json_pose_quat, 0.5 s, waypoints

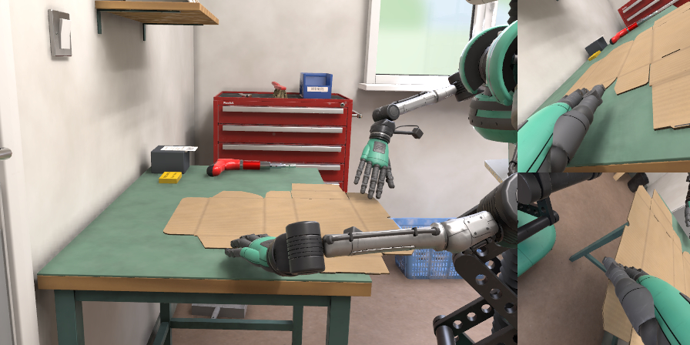R 347 -222 797, 24 -12 -96, -7 99 -14, 28, tips 56 104 74, 27 140 101, 5 153 102, -18 145 98, -40 123 86. L 498 394 757, 16 -36 -92, -61 69 -38, 30, tips 56 -104 75, 27 -143 97, 4 -153 102, -18 -144 97, -40 -121 88. Base. Camera 315 1195 1152, 25 -94 -22, -97 -26 2
{"right": {"position": [0.347, -0.222, 0.797], "rotation": [0.117, -0.043, 0.990, -0.068], "gripper": 0.028, "thumb": [0.056, 0.104, 0.074], "index": [0.027, 0.140, 0.101], "middle": [0.005, 0.153, 0.102], "ring": [-0.018, 0.145, 0.098], "little": [-0.040, 0.123, 0.086]}, "left": {"position": [0.498, 0.394, 0.757], "rotation": [0.016, -0.335, 0.920, -0.200], "gripper": 0.030, "thumb": [0.056, -0.104, 0.075], "index": [0.027, -0.143, 0.097], "middle": [0.004, -0.153, 0.102], "ring": [-0.018, -0.144, 0.097], "little": [-0.040, -0.121, 0.088]}, "base": [0.000, 0.000, 0.000]}

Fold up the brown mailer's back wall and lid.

{"right": {"position": [0.349, -0.222, 0.758], "rotation": [0.117, -0.044, 0.990, -0.068], "thumb": [0.056, 0.104, 0.075], "index": [0.026, 0.143, 0.097]}, "left": {"position": [0.511, 0.363, 0.753], "rotation": [0.008, -0.311, 0.927, -0.211], "ring": [-0.017, -0.144, 0.097], "little": [-0.040, -0.122, 0.086]}}
